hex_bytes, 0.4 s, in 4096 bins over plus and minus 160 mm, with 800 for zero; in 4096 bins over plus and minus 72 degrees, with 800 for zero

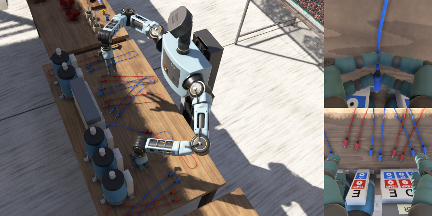R -257 1383 1352, 0 100 0, 44 0 -90, 112, tips 19 -66 131, 19 66 131, -19 66 131, -19 -66 131. L -48 1596 791, -2 100 -2, 55 0 -84, 0, tips 19 5 107, 19 -6 107, -19 -12 107, -19 11 107. Base. Camera 1626, 4 80 60, 100 -5 0

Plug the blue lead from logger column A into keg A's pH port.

7FD7FB80280080080000080080080080080080080080080080080080078B7048228077FA83CFFF800800800800800800800800800800800800800800800
